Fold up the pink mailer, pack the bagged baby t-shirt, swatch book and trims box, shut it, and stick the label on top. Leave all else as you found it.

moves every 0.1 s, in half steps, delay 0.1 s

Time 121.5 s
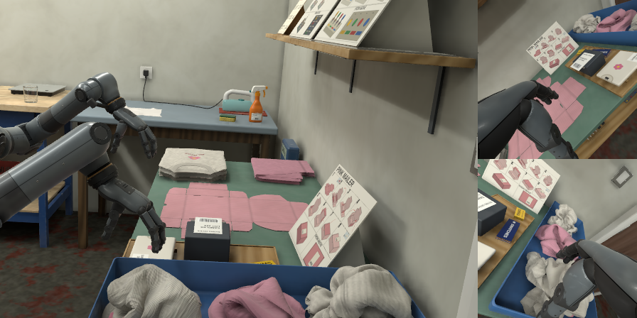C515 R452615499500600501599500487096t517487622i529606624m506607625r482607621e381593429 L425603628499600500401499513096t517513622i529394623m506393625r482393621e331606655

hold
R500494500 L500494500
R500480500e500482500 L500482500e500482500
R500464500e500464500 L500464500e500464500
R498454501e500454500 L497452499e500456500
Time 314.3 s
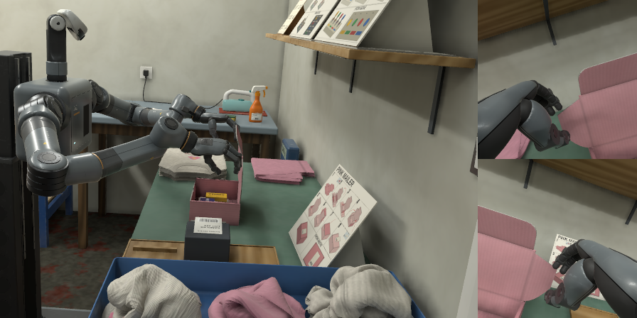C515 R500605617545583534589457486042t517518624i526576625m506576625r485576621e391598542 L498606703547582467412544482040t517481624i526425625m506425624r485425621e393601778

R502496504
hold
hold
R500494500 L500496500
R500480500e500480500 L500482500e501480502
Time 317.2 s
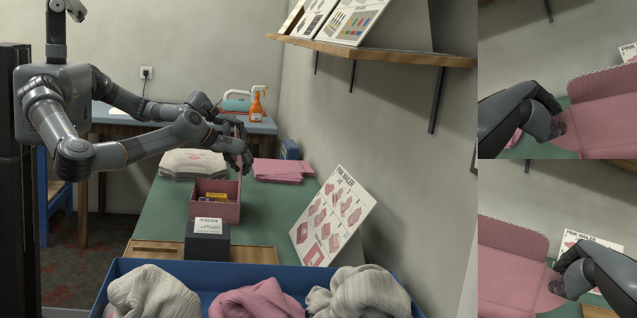C515 R510607626533588535594471485006t517535624i524557625m506557625r486558621e404591553 L508609695532590469407524472008t517466624i524443625m506440624r486435621e407594766

Rt500505500m500495500r500499500 Lt500495500m500504500
Rt501507498i500496498m500499499r500498499 Lt500495500i500501499m500505500
Rt502517493i499491496m500497497r500496499 Lt499500500m500505500
Rt503527487i499486493m500494495r500495498 Lt500493498i499507498m500501499r500502499
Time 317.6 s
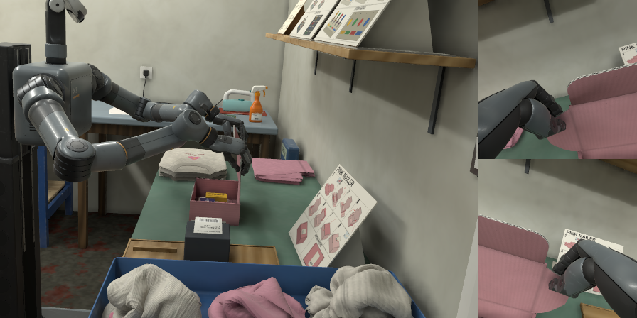C515 R510607626533588535594471485000t517537624i524553625m506554625r487556621e404591553 L508608696532590469407524472001t517462624i524445625m506444625r486435621e407594766

Rt504527487i499485493m500493496 Lt502483493i499513496m500503497r500503499
R500498500t504527488i499484493m500492497r500495498 Lt503473488i499518493m500506496r500504499
Rr500496498 Lt504473487i498518492m500507496
Li498519491m500508496r500502499
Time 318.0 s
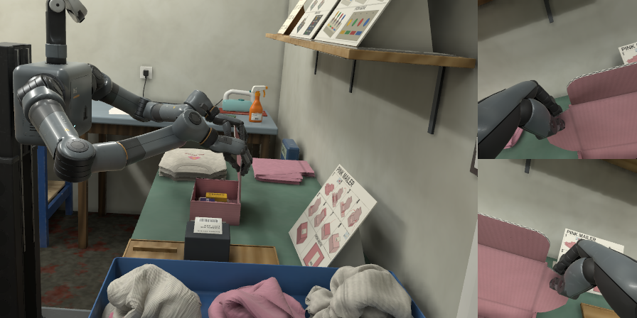C515 R510607626532588535595471485000t517539623i524553625m506554624r487555621e404591553 L508609695532590469407524472000t516460623i524447625m506445624r486439620e407594766

Lr500502500
hold
R497498499501502502500 L498500501500498500500r500501500
R496500500503510505500e505494502 L496500500497492504500r500502500
R491500500505520509500 L490502498495486507500
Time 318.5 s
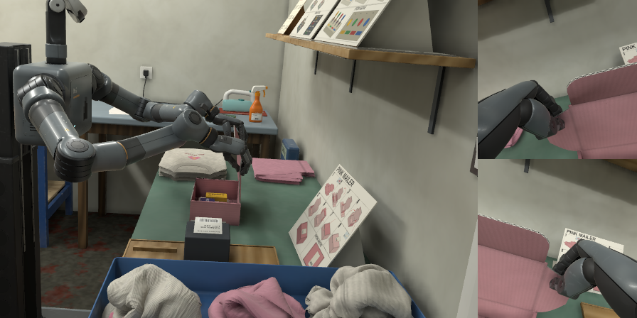C515 R510607626532588535595472483000t517539623i524552625m506553624r487554621e405591553 L508609695532590469407523471000t516460623i524447625m506445624r486441620e407594766

R486502503508532516500 L486504499491476509500
R480504506513540520500 L480506497489468513500e511510483
R479506507515542519500 L479508495485464515500r500503499
R481506508518542517500 L483510493481464515500
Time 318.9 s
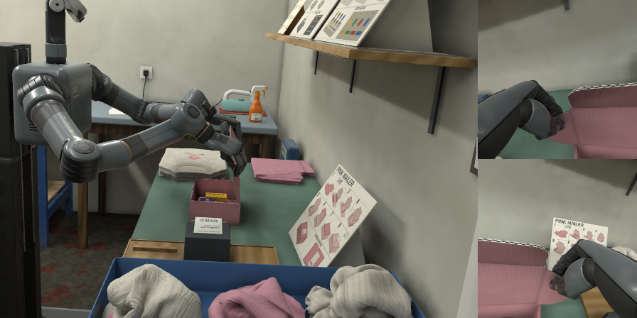C515 R506608626530589534590486459000t516538623i524551624m506553624r487555621e407592556 L504609695531590469414513452000t516460623i524448625m506445624r486441621e408596763

R482508509523542517500 L485510492478462514500
R486508512525542514500 L485512490476460515500
R486508512525542514500t505528487i499486493m500493496r500497499 L485512488473458514500t506473488i499517493
R485510515527542513500e512522532 L486514487473458512500e506524465
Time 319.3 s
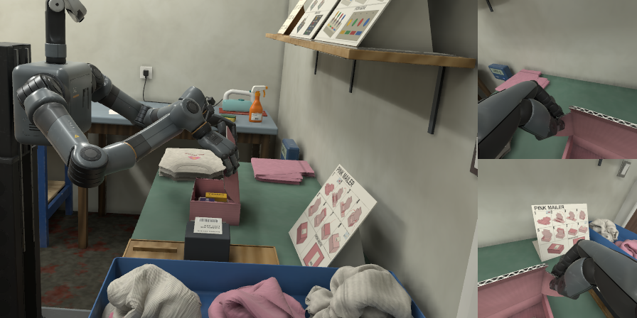C515 R502609627531587539573504431000t516538623i524551624m506553624r487554620e410597562 L501610694533587464432496427000t516461623i524448625m506445623r486442620e411600757

R486510516530542509500e506524528 L488514486469460510500e503526467
R488512515531540506500 L490516485467462506500e497532468
R491512516532538506500 L491516482466462504500e493534465
R491512516534538505500 L491518482466462504500e490534464
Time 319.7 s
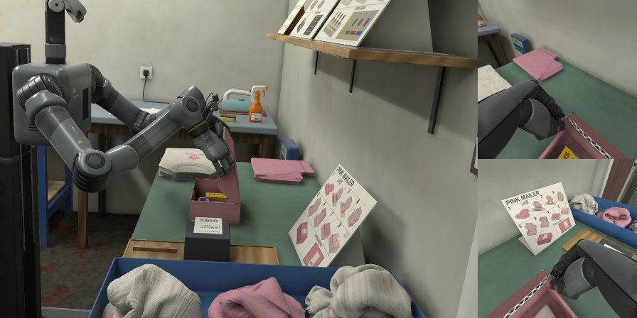C515 R500610629540580546547525415000t516538624i524552624m506553623r487553620e411602568 L498611692542580456457475413000t516462624i524449625m506445623r487443620e411606750

R490514519535538502500 L492518481465462503500e488534464
R491514521535538502500 L494520480467462502500t507470486i499515493m500507498e487532462
R491516521534538500500t506529487r500499500 L494520480466462500500e486532460
R491518521532536497500 L493520479467462497500e482532462
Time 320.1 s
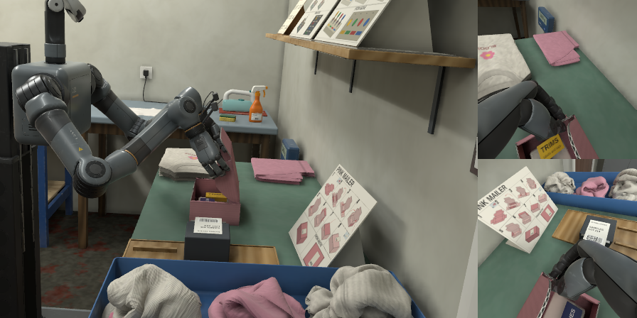C515 R497611631554569548520545413002t516536624i524552624m506555624r487554620e410609575 L495612690556569454484455412001t516465624i524450625m506444624r487443620e409612742

R483522520527528488500 L487526480473470487500i499513494r500500501e466536477
R475528518522516477500t507532486i499487495e442550510 L480532483481482476500e441544491
R468536512514502466500e411562502 L471538488491498466500e412554501
R466538509504492460500e391558494 L467540493501508459500t509467485r500502499e394552509
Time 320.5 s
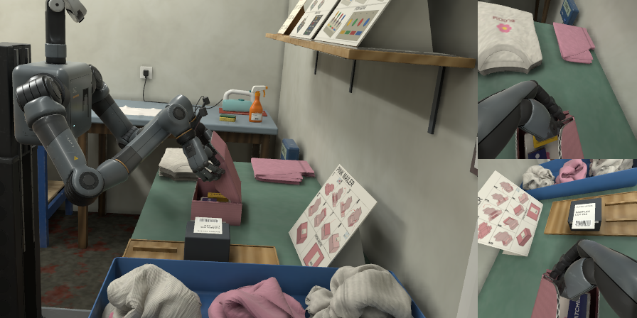C515 R493614633571554545510556417003t515534624i524552624m506557625r487555621e403617579 L492615688573554459495444417003t515466624i524450625m506443625r486442621e402620738

R471534509499488464500e398544495 L471536493505510461500e400540508
R480526508499486473500e418530498 L480526492504510473500e423526504
R489514510501488486500t509533486i499487494e450516499 L491516491500510487500e456512503
R497506511 Le483504502
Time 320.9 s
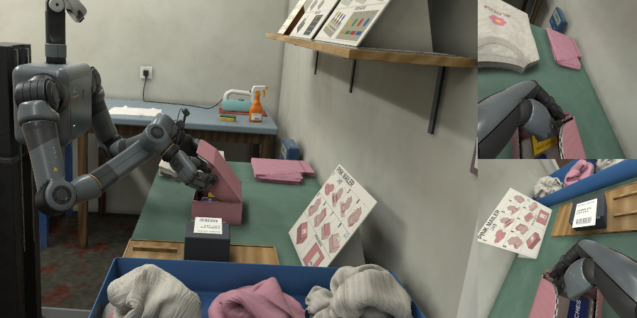C515 R488620632580538546526548416003t515535624i524552624m506557625r487555621e383627579 L486621688583538458479452415002t516465624i524449625m506443625r486442621e383629739

hold
R501502511504494500500
hold
hold
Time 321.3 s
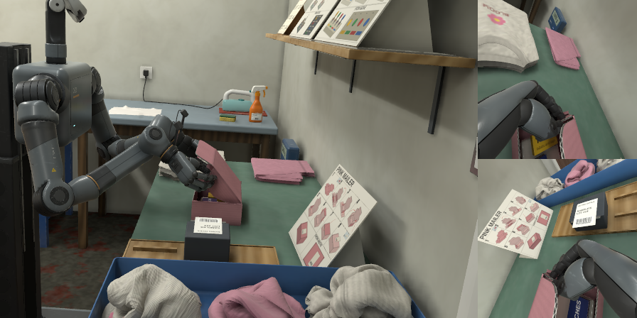C515 R488620632581537546526547416003t516535624i524552624m506557625r487555621e381627579 L486621688583537458478452415002t516465624i524449625m506443625r486443620e381629739

R498506510500490496500t508530487i499488495m500490496e480506501 L499506494503508496500t509470487i499513494e481506499
R495510507494486489500t508526490i499490496m500491497r500498499e462512504 L495510496509512491500t509474490i499510496m500508497r500501500e464510496
R491516505486480482500t507523491i499492497m500492497r500499500e445514502 L493516499516518483500t508477492i499509497m500507497e446512501
R489518501479478477500t507521492i499493497m500493497e442506488 L491518500522522477500t508479493i499508498m500506498e437510504
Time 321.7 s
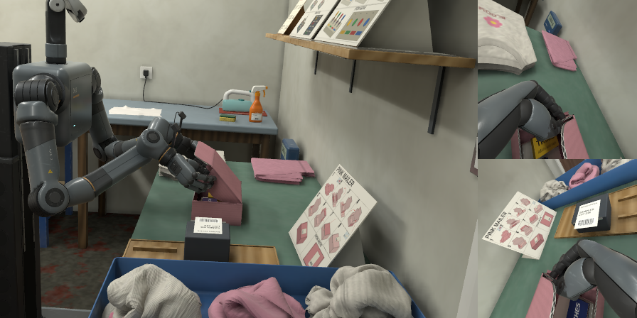C515 R487621632581535547532541415003t517535624i524553625m506556625r487555621e378629580 L485622688583535457472458413002t517465624i524448625m506443625r487443621e378630738

R490518503483480480500t505519493e449504489 L491518500521518480500t507481493i499507497e446506504
R493514504489484488500t505518494i499493498m500494498e459504499 L495514498514514488500t506482494e466500509
R496508505494490494500t504517495e474504502 L498508496506510494500t505483494i499507497m500505497
Rt504516495i499493498 Lt505484495i500506498m500504498
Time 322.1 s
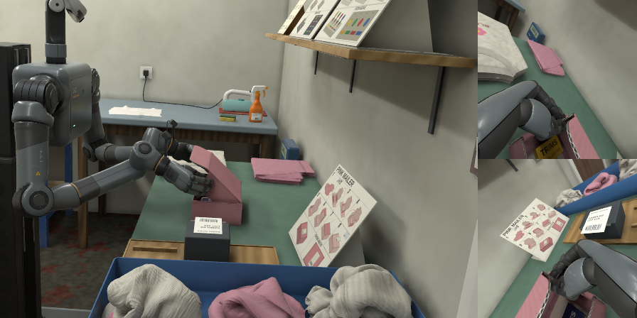C515 R485623631580531551544526414003t518536624i524554625m506556625r487554621e367630579 L483625689583531454461474412002t518464624i524448625m506444625r487443621e367631739

Rt503515495 L501504493t504484495
Li500505498
Rt502514495i499493497 Lt503488496i500503499m500503498
Rt502513496i500494498m500495498 Lt501496499i500501500m500501500
Rt502512496 Lt500501500i500499500m500499500r500499500
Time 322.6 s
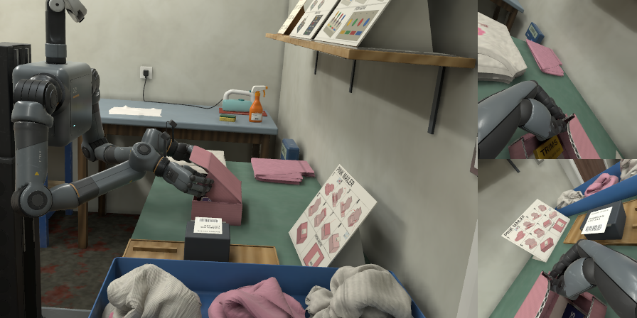C515 R485623631580531551545524414003t518536624i524554625m506556625r487554621e366630580 L483625689583531453459475412003t518465624i524448625m506444624r487443621e366631739

Ri500495498r500501500 Lt500501500i500499500m500498500r500498500
Rt502511497 L502504495t500502500i500498501m500498500r500497500
Lt501502500m500497500r500497500
R501502506i500495499r500499499 Lt500504499i501494500m500495500r500495500
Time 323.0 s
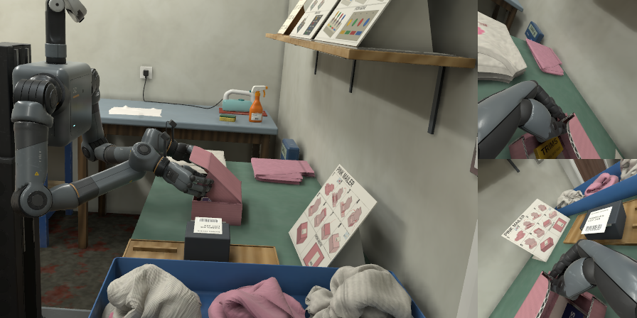C515 R485623631580531551545524414004t518535624i524554625m506557626r487555621e366630580 L483625689582531452459475412008t518468625i524446626m506442625r486441621e366631740

Ri500496499 Lt499508499i501489498m500490500r499491500
Rt501511497 Lt499512499i502478496m500488500r499485500
Lt499514500i503472496m500487500r498483500
Lt499516500i502480499m500486500r499487501
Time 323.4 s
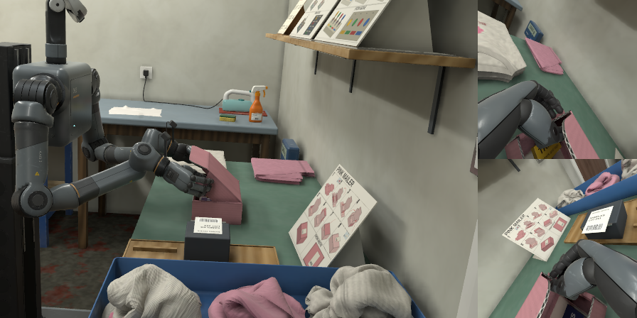C515 R485623631580531552546524415003t518535624i524554625m506556625r487555620e366630580 L483625688582531452458475413032t518478624i526428623m506430625r485428621e366631740

Lt499517499i501488501m500484500r499485501
Lt500517500i501493502m500482501r499484500
R500502500 Lt500512500i501492502m500485500r499485499
Lm500492499r499493499
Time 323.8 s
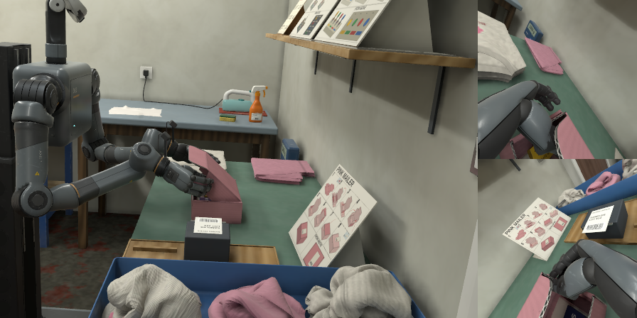C515 R485623632580531552546524415003t518536624i524553625m506556625r487555621e367630579 L483625688582531452458475413073t517499624i528409624m506409625r483408621e366631740

Li500497500r500499500
Rt501510497i500498499
L500502500
L500506500
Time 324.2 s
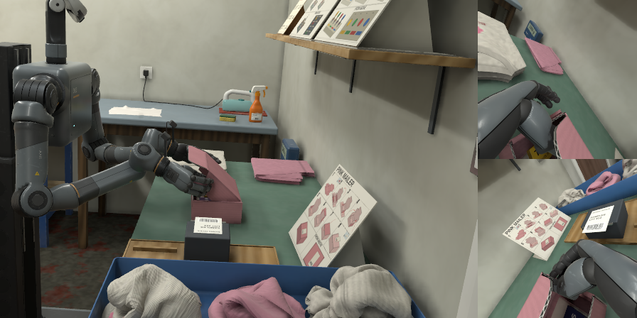C515 R485623632580531552546524415002t517536624i524553625m506556625r487555621e366630579 L483625688582531452458475413081t517503624i528405625m506404624r483404621e366631740

R501502497 L500506500
L499506498
L493506499
L485504501
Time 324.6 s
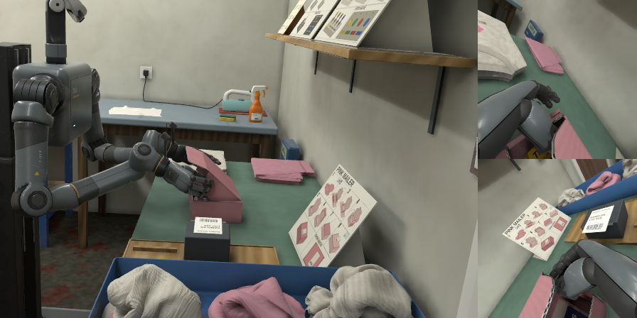C515 R485624631579531552546524415002t517536624i524553624m506556625r487556621e366630579 L483627688582531452458475413081t517503624i528405625m506404624r483404621e366631740

L471502504
L461500512e452500503
R499500498 L463494529503502501500e443496503
L473488548507506501500e453486527
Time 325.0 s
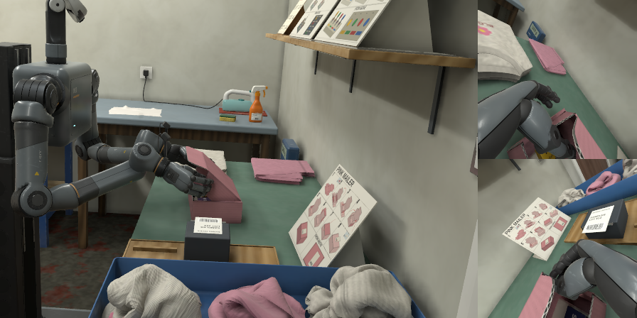C515 R485624631579531552546524415002t517536624i524553624m506556625r487556621e366630579 L476627690582531451458475413081t517503624i528405625m506404624r483404621e359631740

L493480565514516501500e478472566
L512476570521526505500e503456591
L527476567523532510500e523440603
L537478557523538513500e540424606
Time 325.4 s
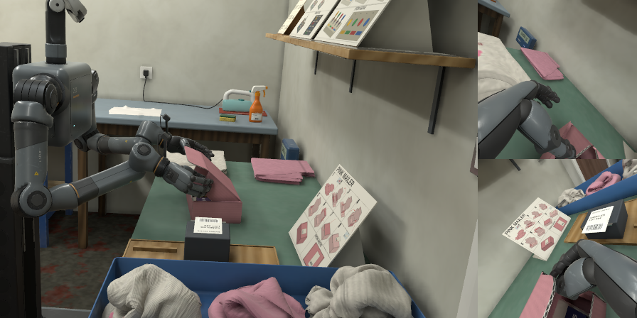C515 R485624631579531552546524415002t517536624i524553624m506556625r487556621e366630579 L475624702575538446448482416081t517503624i528405625m506404624r483404621e354625753

L548490536511538517500e557424590
L560508516496536522500e575426569
L572522498484534529500
L576528489477534534500
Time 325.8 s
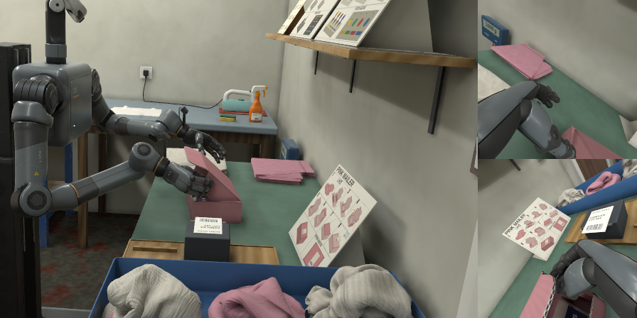C515 R485624631579531552546524415002t517536624i524553625m506556625r487556621e366630579 L487623710548550428427477436082t517503624i528405625m506404624r483404621e366609772

L577532487477532534500
L579532490477530534500e604458491
L579534490477530534500e604488461
L576534480477532533500e608502439
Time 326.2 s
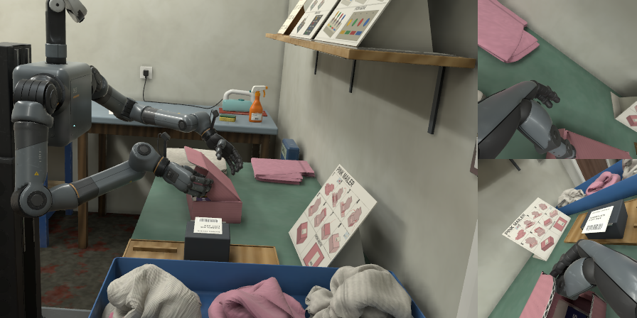C515 R485624631580531552546524415002t517536624i524553625m506556625r487556621e366630579 L503629708516544412424449461082t517503624i528405625m506404624r483404621e388596776

L557528463480528526500e595504432
L539518450485520519500e574502438
L521512437493512508500
L503506428
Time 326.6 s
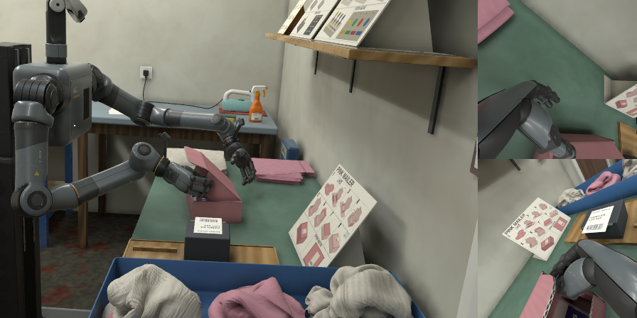C515 R485624631579531552546524415002t517536624i524553625m506556625r487556621e366630579 L513633701493532405428432482082t517503624i528405625m506404624r483404621e408597762

Rt500509497m500495497r500499500 L492502434500502496500
L490502447499502489500
L490504469499502489500
L490502485500502491500
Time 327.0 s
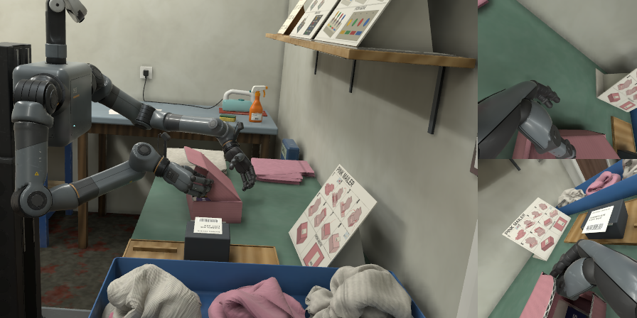C515 R485624631579531552546524415002t517536624i524553624m506555625r487556621e366630579 L512634686491531405425435486082t517503624i528405625m506404624r483404621e411599757

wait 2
L500500500
hold
L498500501
L491500505500496500500
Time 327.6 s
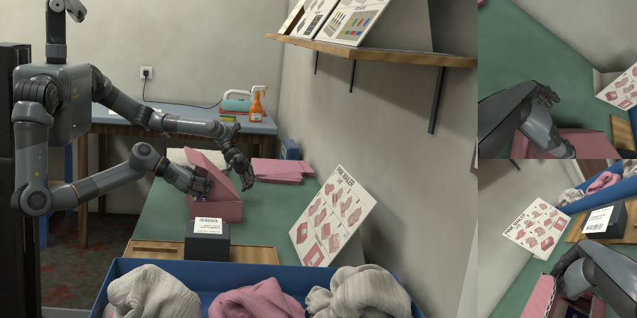C515 R485624631579531552546524415002t517536624i524553624m506555625r487556621e366630579 L511635685492531405423438486082t517503624i528405625m506404624r483404621e409601758

L483500511500490500500
L470502516500482500500
L460500519498478501500
R500500500 L465500514499484498500
